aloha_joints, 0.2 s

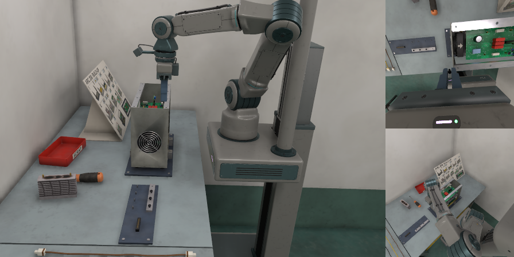R joints 73 -44 67 126 41 78 -24, 350 133 293, 0 0 -100, 0 -100 0, 8. Torso joints 505. Base. Camera 320 1250 639, -6 -92 -38, -100 4 6
[1.277, -0.763, 1.167, 2.199, 0.707, 1.360, -0.412, 0.08, 0.505, 0.000, 0.000, 0.000]

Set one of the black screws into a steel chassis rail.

[1.276, -0.744, 1.141, 2.237, 0.684, 1.330, -0.450, 0.07, 0.505, 0.000, 0.000, 0.000]
